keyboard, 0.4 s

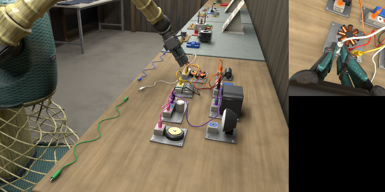R 211 430 1294, 53 83 -19, -31 -2 -95, 12. Base. Camera 501, 0 44 90, 100 0 0

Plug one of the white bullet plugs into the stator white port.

> f16 x12
